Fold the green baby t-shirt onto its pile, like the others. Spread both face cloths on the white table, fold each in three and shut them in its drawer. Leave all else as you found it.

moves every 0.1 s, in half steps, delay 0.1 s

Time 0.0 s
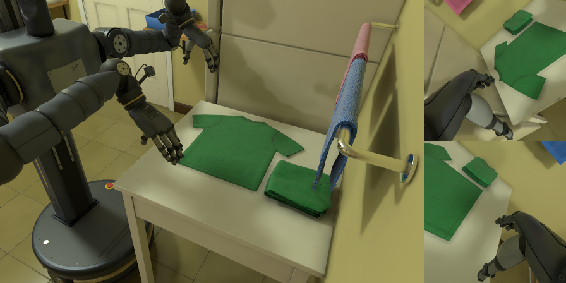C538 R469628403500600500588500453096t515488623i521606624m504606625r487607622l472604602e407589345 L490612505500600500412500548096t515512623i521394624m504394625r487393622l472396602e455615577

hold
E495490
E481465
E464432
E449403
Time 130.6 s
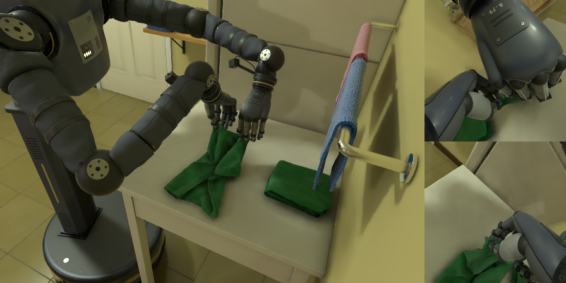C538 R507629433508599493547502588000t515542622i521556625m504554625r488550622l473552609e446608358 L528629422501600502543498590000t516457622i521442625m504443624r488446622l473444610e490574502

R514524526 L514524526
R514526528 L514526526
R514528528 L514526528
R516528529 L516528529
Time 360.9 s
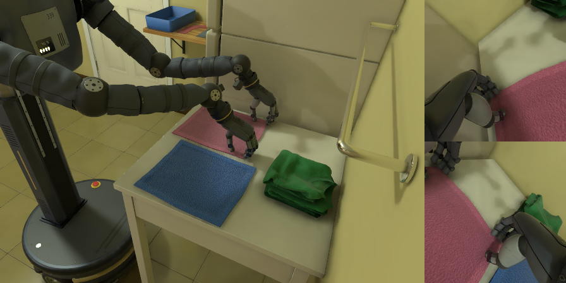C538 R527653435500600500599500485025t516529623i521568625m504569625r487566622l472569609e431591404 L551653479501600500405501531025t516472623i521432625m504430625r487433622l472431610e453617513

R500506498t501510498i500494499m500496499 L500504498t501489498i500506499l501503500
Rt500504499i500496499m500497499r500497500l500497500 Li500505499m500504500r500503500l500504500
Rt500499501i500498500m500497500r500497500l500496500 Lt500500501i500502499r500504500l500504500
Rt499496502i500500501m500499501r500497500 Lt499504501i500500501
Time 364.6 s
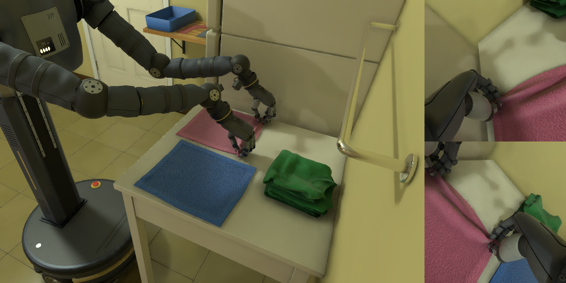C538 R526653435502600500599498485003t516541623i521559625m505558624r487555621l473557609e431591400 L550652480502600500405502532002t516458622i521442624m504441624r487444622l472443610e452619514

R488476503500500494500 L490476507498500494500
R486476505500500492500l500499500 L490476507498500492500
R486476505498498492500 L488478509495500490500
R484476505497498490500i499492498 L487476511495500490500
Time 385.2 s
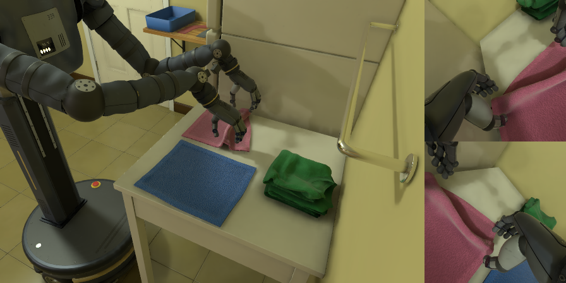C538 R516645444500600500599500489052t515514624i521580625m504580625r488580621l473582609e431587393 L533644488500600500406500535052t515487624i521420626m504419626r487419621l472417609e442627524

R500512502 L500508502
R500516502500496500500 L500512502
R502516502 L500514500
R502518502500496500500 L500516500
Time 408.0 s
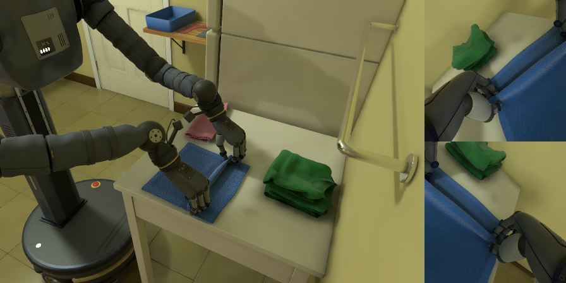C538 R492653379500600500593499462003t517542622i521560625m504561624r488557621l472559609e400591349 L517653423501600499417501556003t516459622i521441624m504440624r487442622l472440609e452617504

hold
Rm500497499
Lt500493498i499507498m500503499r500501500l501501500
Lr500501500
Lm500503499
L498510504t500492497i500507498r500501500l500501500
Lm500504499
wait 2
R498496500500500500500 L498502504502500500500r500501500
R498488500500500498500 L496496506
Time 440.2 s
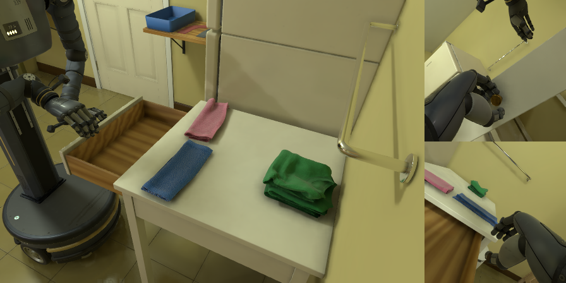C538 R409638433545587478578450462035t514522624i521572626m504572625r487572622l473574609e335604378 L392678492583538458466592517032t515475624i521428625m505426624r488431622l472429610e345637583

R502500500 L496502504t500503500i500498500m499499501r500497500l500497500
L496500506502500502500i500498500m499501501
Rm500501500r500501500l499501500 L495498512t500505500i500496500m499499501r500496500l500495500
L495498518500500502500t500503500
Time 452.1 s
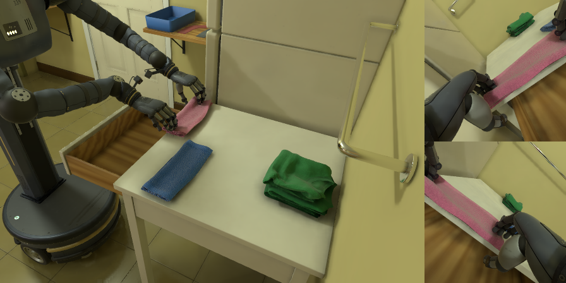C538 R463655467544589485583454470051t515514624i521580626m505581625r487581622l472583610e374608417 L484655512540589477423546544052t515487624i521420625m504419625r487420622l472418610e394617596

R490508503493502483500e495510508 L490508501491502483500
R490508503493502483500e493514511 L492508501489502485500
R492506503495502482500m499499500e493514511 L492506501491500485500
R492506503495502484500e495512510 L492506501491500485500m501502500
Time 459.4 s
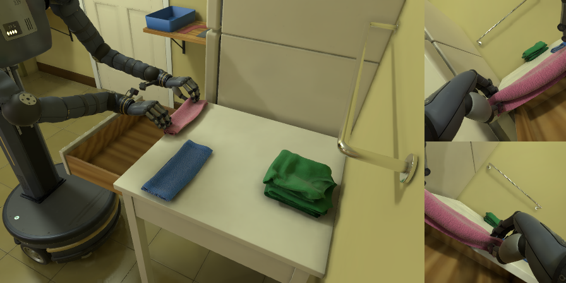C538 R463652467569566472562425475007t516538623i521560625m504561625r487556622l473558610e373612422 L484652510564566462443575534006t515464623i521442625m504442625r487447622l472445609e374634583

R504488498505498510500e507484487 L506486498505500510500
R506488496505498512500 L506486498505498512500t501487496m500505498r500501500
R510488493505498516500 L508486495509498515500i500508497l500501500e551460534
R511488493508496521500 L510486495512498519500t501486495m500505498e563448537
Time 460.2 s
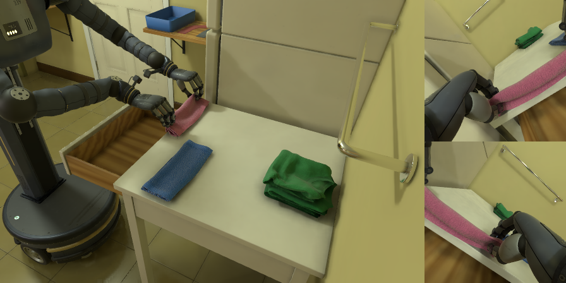C538 R466648464549585483581448472007t517538623i521559625m504560625r487555621l473557610e376604415 L488648509545585474426552542006t515465624i521444625m504443625r487448622l472446609e397615595

R512494495508498519500 L508496497512500519500
R510496495508498519500 L510496497509500517500
R511498493505500518500 L510498495509500515500
R510498493505500516500t500512496 L508498495507500515500r500501500
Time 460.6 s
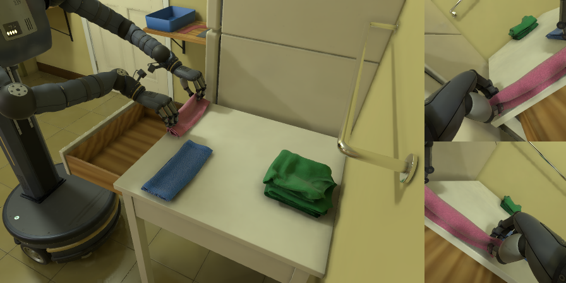C538 R469647463536592488587462470006t517538623i521559625m504560624r487555621l473557610e378601414 L489647508534592481419539545006t515465624i521444624m504444625r487448622l472446609e405609594

R508500495505498512500e510484499 L506498496507500513500
R506500496503498510500 L504498498505502510500
R504498498500500506500m500497499
L500500500502500502500
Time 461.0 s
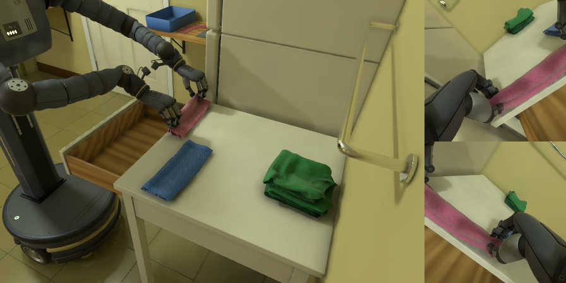C538 R470647463530595490590469470006t517538623i521558625m504560624r487555621l473557610e379599414 L490647508527595484417531547006t515465624i521444624m504444625r487449622l472446609e408607592

L500500500
hold
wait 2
R498502498
hold
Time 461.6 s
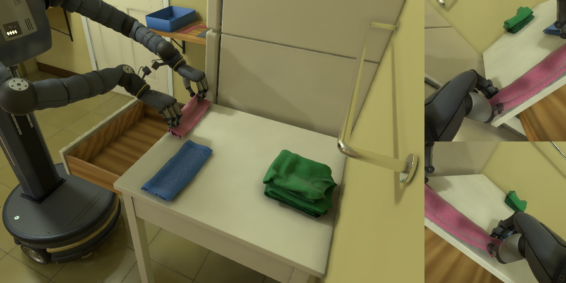C538 R470647463529595490590469470006t517538623i521558625m504559624r487555621l473557610e379598414 L490647508527595485417531547006t515465624i521444624m504444625r487449622l472446609e409606592

R500500498
hold
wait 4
R496496500500500498500 L498496500500500498500
R494494500500500496500 L496494502498500494500
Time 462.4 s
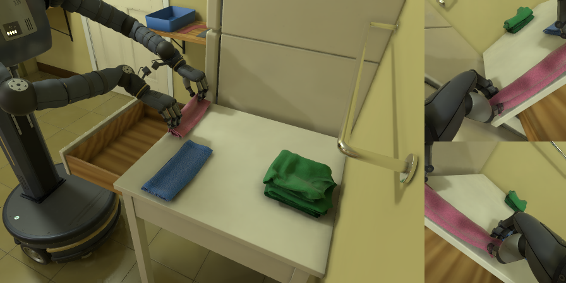C538 R469647462530595490590468470006t517538623i521558625m504559624r487555621l473557610e379598414 L490647508527595485417531547006t515465624i521444624m504444625r487449622l472446609e409607592

R492492501498502494500 L494492502495500492500
R490490503497502492500 L492490503495500492500
R490490503495500490500 L492488503495502490500
R492488501495500488500 L492488501495502490500m500505499
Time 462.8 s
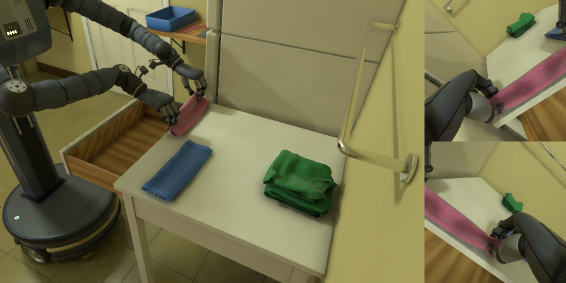C538 R468645463535593488588463470006t517538623i521559625m504560624r487555621l473557610e378599413 L489645508533592481420538546006t515465624i521444624m504444625r487449622l472446609e406608594

R492488499495502488500 L494488498493500489500
R490488499495502488500m500496499 L496488500493500489500t501485495
R490490501495502486500r500499500l500499500 L494490498493502489500l501501500
R490492501497502486500t500512496 L494490500493502489500i499508498m501505498
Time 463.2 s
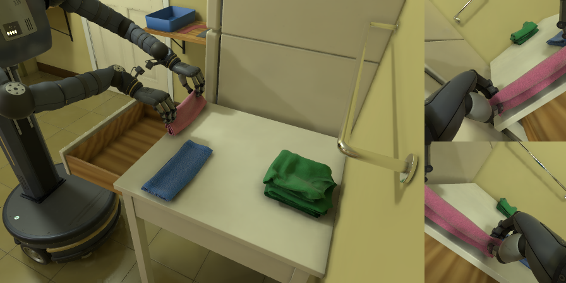C538 R466642463543589485584455470006t517538623i521559625m504559625r487555621l473557610e377600412 L488642508540589477423546544006t515465624i521444625m503444626r487449622l472447609e403609596

R492494501497502490500 L492494499495500490500
R492494501497502492500 L494494498495500492500t501485495
R496496500498500494500t500512496 Lt501484495r500501500
hold
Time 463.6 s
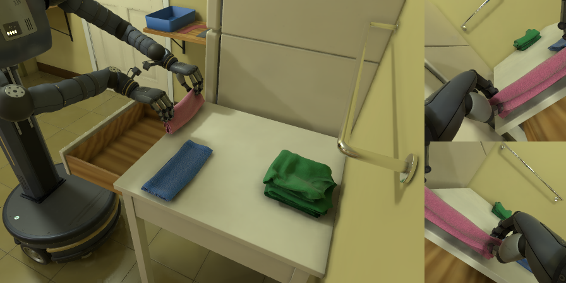C538 R465641463549585482580448471006t517539623i522559625m503559625r487555621l473556610e376602412 L487641508545585473427553543006t515465624i521444625m504444626r487449622l473447609e399612597

Ri499491497 Ll500501500
Rr500499500 Li500509497m500506498
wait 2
Lt501483494i499509497r500501499
hold
Lm501506497
Ll500501500
hold
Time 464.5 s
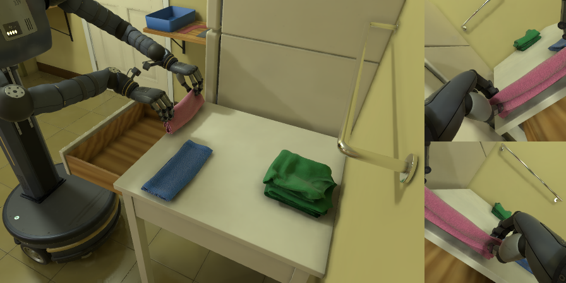C538 R465641463549585482580447471006t517539623i521560625m503560625r487554621l473556610e376602412 L487641508545585473427553543005t516465624i521444626m505444626r487451621l473449610e399612596

hold
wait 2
R490498499 L490500499500500498500
R478498496498502498500e495498490 L480498498500500496500
R471500494 L471498494
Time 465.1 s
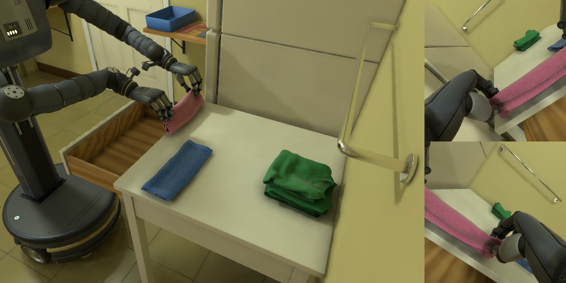C538 R463641463550585482580447471006t517539623i521560625m503560625r487554621l473556610e375602411 L485641507546584473427554543005t516465624i521444626m505444626r487451621l473449609e398613597

R471500494498502496500 L469500494498502498500e485506507
R469502492 L469502492498502496500e485508507
R467500493500500498500 L469500490
R467502489500502496500 L467500489498500498500
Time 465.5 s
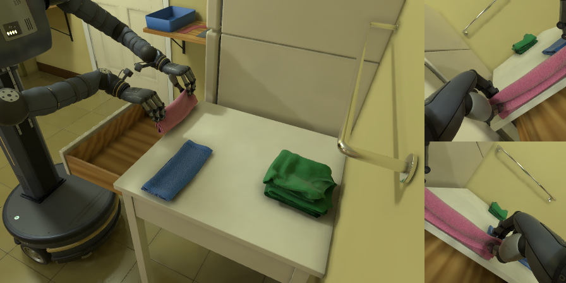C538 R456641461551584480578445471006t517539623i521560625m503560625r487554621l473556610e373603407 L478641506548583472429556543005t516465624i521444626m505444626r487451621l473449609e394615598

R467502487 L469500486498500496500
R471502482498500498500 L470502480
R474502478498500496500e484496475 L474504476498500498500
R476510472 L476510472498500496500
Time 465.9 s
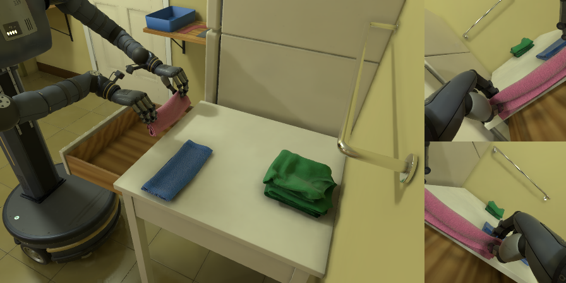C538 R450641457554582479576443471006t516539623i521560625m503560625r487554621l473556610e369604403 L472641502550582470430558542005t516465624i521444626m505444626r487451621l473449609e390620596

R475516468498500496500 L473516468
R473524466 L475522464500500498500
R475530464500500498500 L475530464500500496500
R479534468500500498500 L479536468
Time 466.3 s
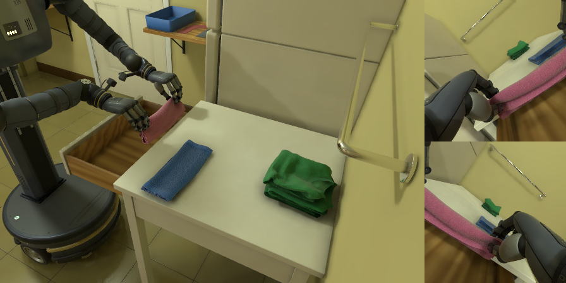C538 R445646450555581479575441471006t516539623i521560625m503560625r487554621l473556610e362605397 L466646494552580470431560541005t516465624i521444626m505444626r487451621l473449609e385627589

R484538473e481504485 L484538473498500498500
R490536481 L488536481
R495534484 L493536487
R497536488 L497536488
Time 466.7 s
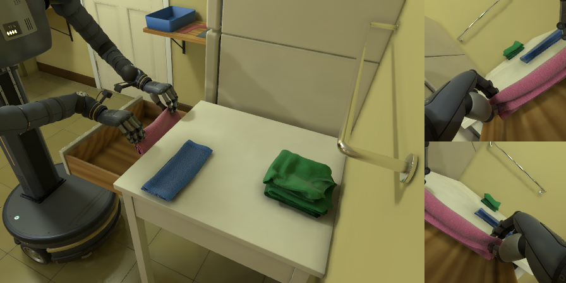C538 R442654445556580478575440471006t516539623i521560625m503560625r487554621l473556610e358607395 L464654489552580469432561541005t516464624i521444626m505444626r487451621l473449609e380632583

R499538488500500498500 L501536488
R501538488 L503538490
R503536490m501495498e498508506 L503538492
R506534494e503506508 L505536492
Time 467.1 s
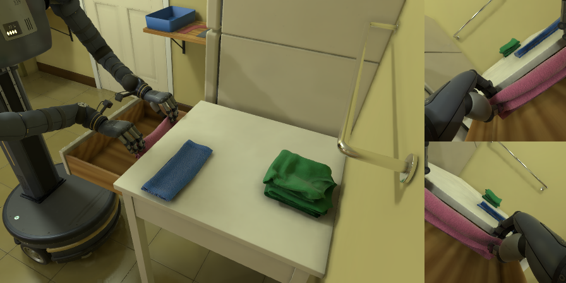C538 R442662443556580478575440471006t516539623i521560625m503560625r487554621l473556610e357609395 L464662487552579469432561541005t516464624i521444626m505444626r487451621l473449609e377635579

R506532494 L506532494
R506530494 L506528496
R504524496 L506524496
R502514498 L504514498
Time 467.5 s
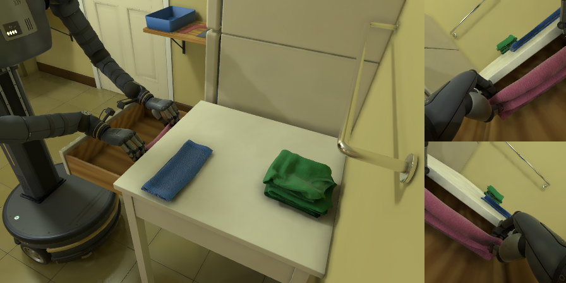C538 R444669441556580478575440471005t517539623i521560625m504559625r487554621l473556610e357612398 L466669486552579469432561541005t516464624i521444626m505444626r487451621l473449609e374638574

hold
hold
L500500500
R500500500
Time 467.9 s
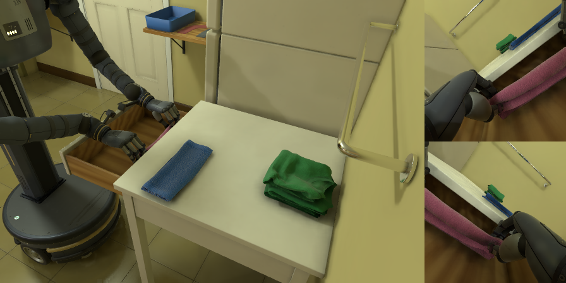C538 R444670441556580478574440471005t517539623i521560625m504559625r487554621l473556610e357612398 L466670486552579469432561541005t516464624i521444626m505444626r487451621l473449609e374638573

hold
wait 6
R500504500 L498504500500502500500e509496507
R500508500500500502500 L498508502500502502500e507496508
R498512500 L498510502e502498504
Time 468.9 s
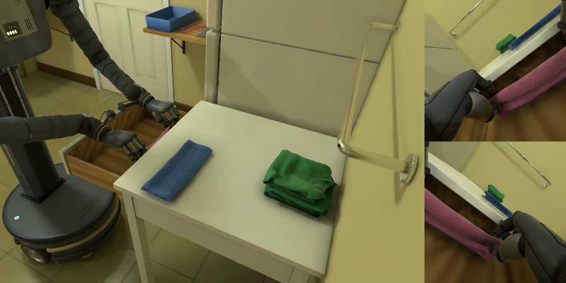C538 R444670441556580478575440471005t517539623i521560625m504559625r487554621l473556610e357612398 L466671486552580469432561541005t516464624i521444626m505444626r487451621l473449609e375637574

R498510500500498502500 L496510502502502502500e502498504
R498510502502498504500 L496510502502502504500
R500510500502500504500 L498510500502500506500
R500512500502500504500 L500510500502500506500
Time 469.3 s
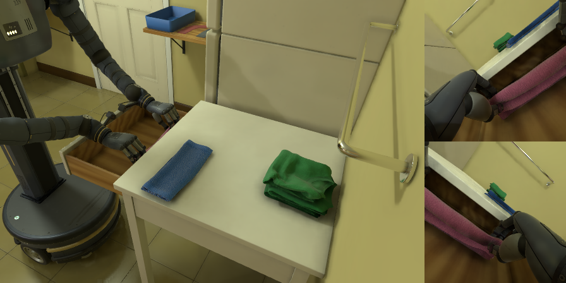C538 R443673441554582480576442471005t517539623i521560625m504559625r487554621l473556610e356613399 L465673486550581469431558542005t516465624i521444626m505444626r487451621l473449609e376637575

R498510500502500506500 L500508500504502506500
R498508500503500508500 L498508502504500506500
R498508502503500508500 L496508502505500508500
R496508502503500508500 L494508502505500508500
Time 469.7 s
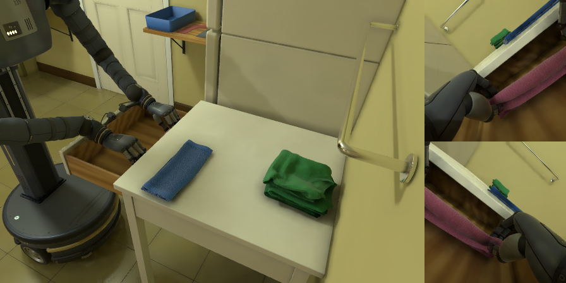C538 R443675441550584481579446470005t517539623i521560625m504559625r487554621l473556610e357613399 L465675486546584472428554544005t516465624i521444626m505444626r487451621l473449609e379635576

R494506502503500510500 L494506502505500508500
R492506503503500512500l500499500e506490496 L494506502507500510500
R492506503503500512500 L494504502507500511500
R494506504505500512500 L494504504507500511500
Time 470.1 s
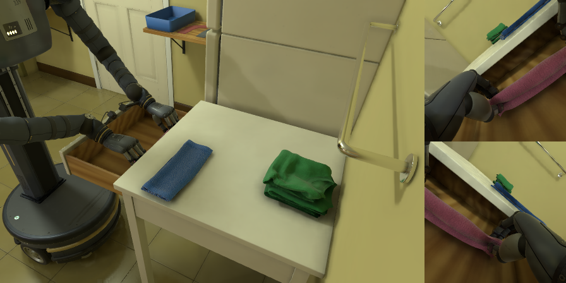C538 R441677442544588483583453469006t517539623i521559625m504559625r487554621l473556610e357612398 L463677487540588475425547546005t516465624i521444626m505445626r487451621l473449609e383633578

R492504505505500512500t500513495 L492506505507500510500
R492504503505500512500 L492504503507500510500
R492504503505500512500 L492504503507500511500
R494504502505500512500 L494504504507500511500
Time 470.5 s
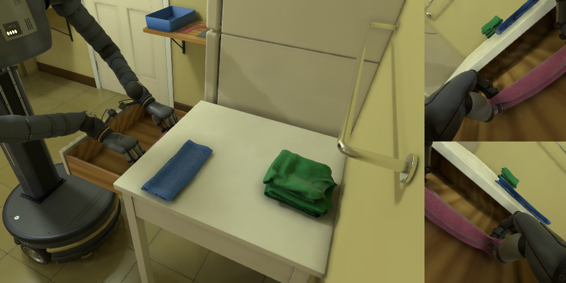C538 R440678443536592487586462467005t517538624i521559625m504559625r487554621l473555610e357611397 L461678488533592480421539548005t516465624i521445625m505445625r487451621l473449609e387631579

R494504502505500514500 L494504504507500513500
R494504502505500514500 L494504504509500513500
R492502503505500514500 L492504503509500513500
R492502503505500516500 L492502503507500513500e524486502
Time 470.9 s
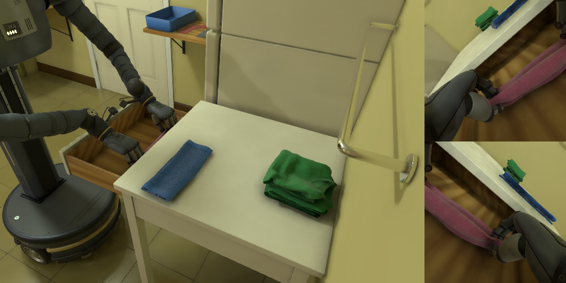C538 R438679444528596490589470466005t517538624i521559625m504558625r487554621l473555610e358610397 L460679489525596485419529550005t516465624i521445625m505445625r487451621l473449609e390629580

R494502502505500516500 L492502503507500513500
R494502504505500516500e510486497 L494502504509500513500
R494502504505500514500 L494502504509500513500
R496500502503500508500
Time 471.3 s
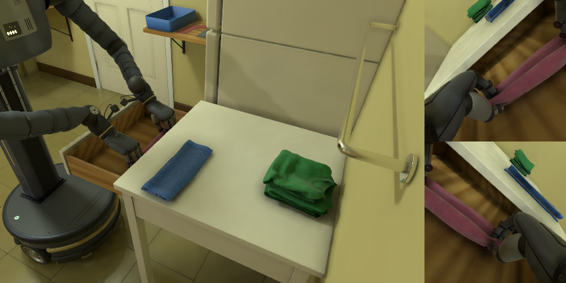C538 R436680445515599494592484465005t517538624i521558625m504558625r487554621l473555610e360607396 L458680490514599491416517552005t516465625i521445625m505445625r487451621l473449609e396626579

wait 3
L500500500
hold
hold
R498498500500500502500 L498496500502500502500
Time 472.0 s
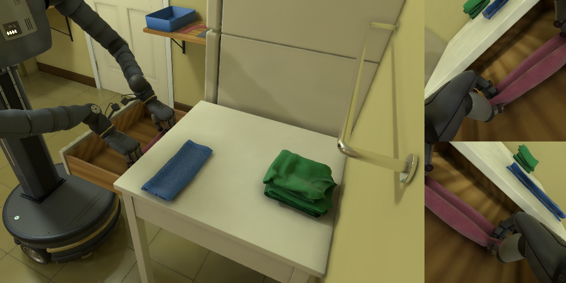C538 R436680445513599495593486465005t517538624i521558625m504558625r487554621l473555610e360607396 L457680490512599492416514552005t516465625i521445625m505445625r487451621l473449609e396626579

R498494500 L498494500
R498490500502500502500 L496490502500500502500
R496488500 L496488502502500504500
R496488500500500504500 L496488502
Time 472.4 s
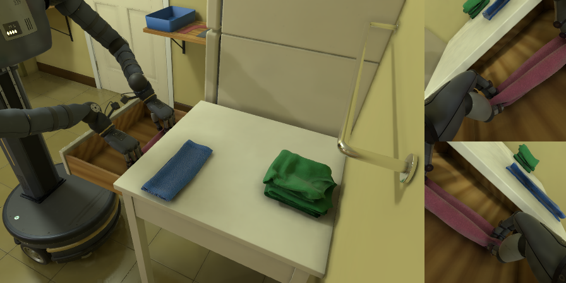C538 R435678445512599496593487465005t517538624i521558625m504558625r487554621l473555610e360606395 L457678490510599494415512552005t516465625i521445625m505445625r487451621l473449609e397625580

R496488500500500504500 L496488500502500504500
R496490502 L498490500
R496492500500500502500 L500490500
hold
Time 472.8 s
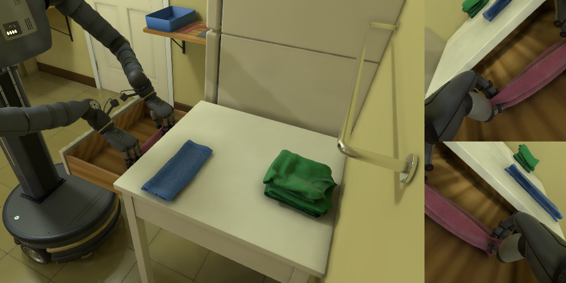C538 R434676446510599496593489465005t517538624i521558625m504558625r487554621l473555610e360605394 L456676490509599495415510552005t516465625i521445625m505445625r487451621l473449609e398624580

R500498500
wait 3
R502502500 L502502500
R504502500502498500500 L504504498
R506504498 L506504498
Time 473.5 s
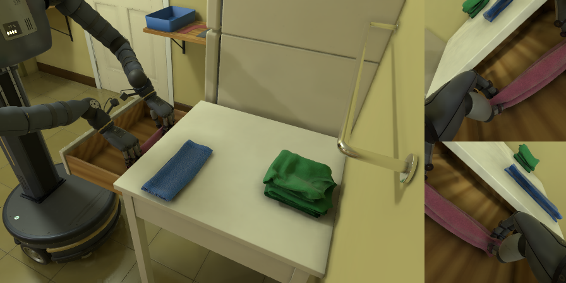C538 R434676446510599496593490465005t517538624i521558625m504558625r487554621l473555610e360605394 L456676490509599495415510552005t516465625i521445625m505445625r487451621l473449609e398624579

R508504495 L506504498
R508506497 L506504498
R508506497 L506506498
R506506498 L508508497
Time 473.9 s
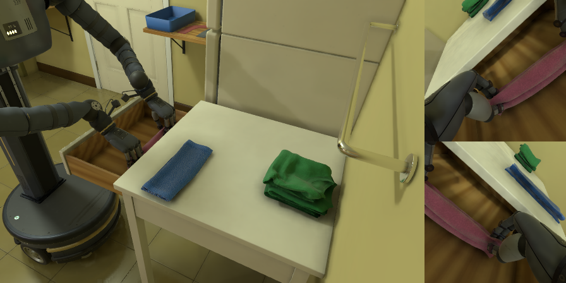C538 R436677445510599497593490466005t517538624i521558625m504558624r487554621l473555610e360605395 L458677490509599495415510552005t516465625i521445625m505445625r487451621l473449609e398625578

R506506496 L508508495
R506506496 L506506496
R508506495 L506506498
R506508498 L506506498
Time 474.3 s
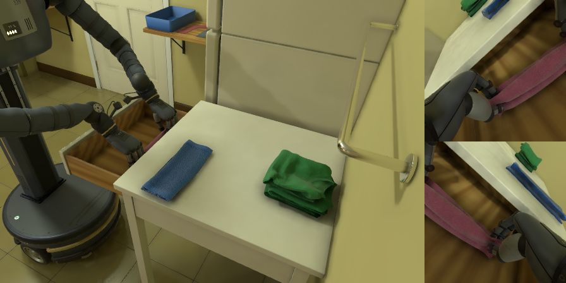C538 R437678444510599497593490466005t517538624i521558625m504558624r487554621l473555610e361605395 L459678489509599495415510552005t516465625i521445625m505445625r487451621l473449609e399625577

R506508498e506496504 L506506498
R506506496 L506508498
R506506496 L506508498
hold
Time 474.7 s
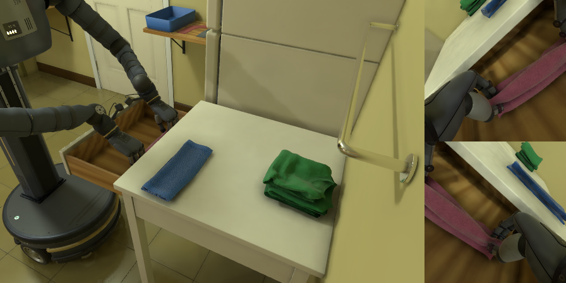C538 R439680444510599497593490466005t517538624i521558625m504558624r487554621l473555610e362605396 L460680488509599495415510552005t516465625i521445625m505445625r487451621l473449609e399625576

hold
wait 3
R498500500 L498500502
R496500500498502500500
R494500502 L496500504
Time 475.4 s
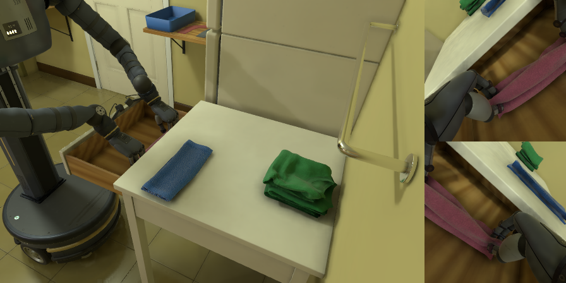C538 R439680444510599497593490466005t517538624i521558625m504558624r487554621l473555610e361605396 L460680488509599495415510552005t516465625i521445625m505445625r487451621l473449609e399625576

R492498503 L494500504
R492498501 L494500504
R492500501 L494500504
R492502503 L492500505
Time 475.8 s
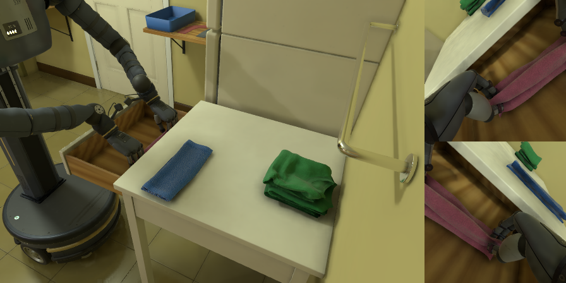C538 R437680444510599496593489465005t517538624i521558625m504558624r487554621l473555610e361606396 L459680489509599495415510552005t516465625i521445625m505445625r487451621l473449609e398625577

R490500503 L492500505
R488500503 L490500507
R488500505 L489500507
R488502505 L489500507
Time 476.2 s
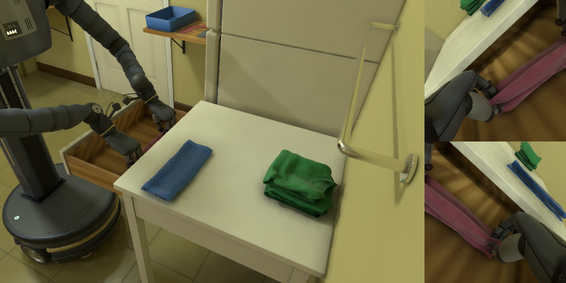C538 R435680445510599496593489465005t517538624i521558625m504558624r487554621l473555610e360606396 L457680490509599495415510552005t516465625i521445625m505445625r487451621l473449609e397625579

R486502505 L489500507
R487500507 L487500507
R487500507 L487500507
R488500505 L489500507
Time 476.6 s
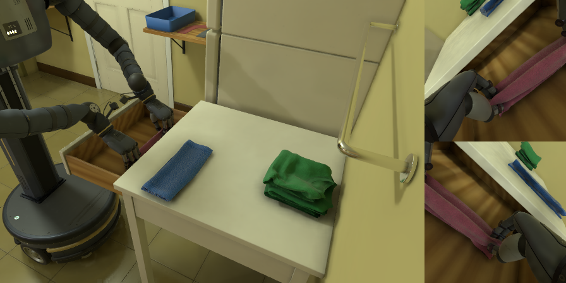C538 R432680447510599496593489465005t517538624i521558625m504558624r487554621l473555610e359607395 L454680492509599495415510552005t516465625i521445625m505445625r487451621l473449609e395626581

R490500505 L490500505
R494500502 L494502502
hold
hold
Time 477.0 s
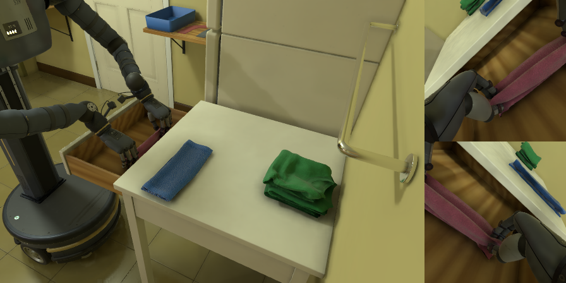C538 R431680447510599496593489465005t517538624i521558625m504558624r487554621l473555610e358607395 L453680492509599495415510552005t516465625i521445625m505445625r487451621l473449609e394626582

R500490500500498498500 L500490502498502498500
R500482498500498496500e503488490 L500482502498504496500
R502478498498498494500 L502478500498502494500e505492512
R504478498497498492500 L504478498495502492500
